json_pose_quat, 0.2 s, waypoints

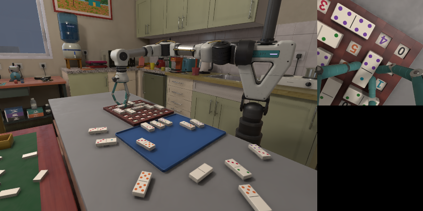R 355 -688 26, 0 0 -100, -25 -97 0, 26, tips 0 -26 199, 11 11 197, -11 11 197. Base. Camera 1035 11 330, -80 -52 -30, -55 84 2
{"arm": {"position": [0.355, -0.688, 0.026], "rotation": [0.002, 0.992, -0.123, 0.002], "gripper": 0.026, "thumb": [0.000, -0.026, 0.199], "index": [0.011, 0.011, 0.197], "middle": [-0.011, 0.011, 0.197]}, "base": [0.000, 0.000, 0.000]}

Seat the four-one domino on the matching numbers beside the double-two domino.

{"arm": {"position": [0.355, -0.688, 0.025], "rotation": [0.003, 0.992, -0.123, 0.002], "gripper": 0.023, "thumb": [0.000, -0.024, 0.198], "index": [0.019, 0.011, 0.198], "middle": [-0.018, 0.010, 0.198]}}
